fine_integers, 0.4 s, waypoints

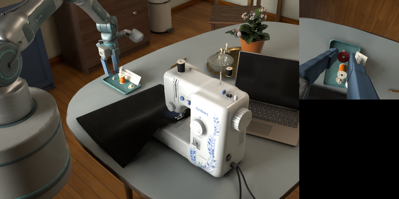R 672 244 796, 3 0 -100, 99 -11 3, 31. Base. Camera -312 -979 1683, 58 59 -57, 68 -73 -7
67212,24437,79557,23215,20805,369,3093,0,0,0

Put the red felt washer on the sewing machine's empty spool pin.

66528,20262,87249,23231,20814,297,2718,-2,3,1
